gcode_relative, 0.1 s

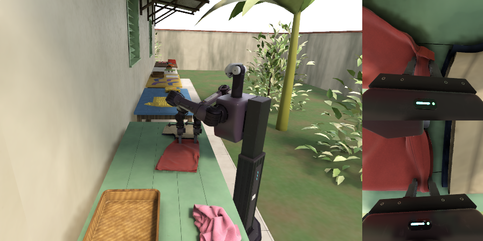R 404 -29 816, -2 12 -99, 69 -71 -10, 28. L 488 61 815, -8 4 -100, 69 -72 -8, 34. Base. Camera -675 1277 1625, 65 -68 -35, -72 -70 3

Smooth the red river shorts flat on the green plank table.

T1 G91 G1 X-0.9 Y0.9 Z0.4 A0.2 B0.4 C0.0 S25.1
T2 G91 G1 X-1.1 Y1.1 Z0.0 A0.4 B0.2 C0.0 S30.1
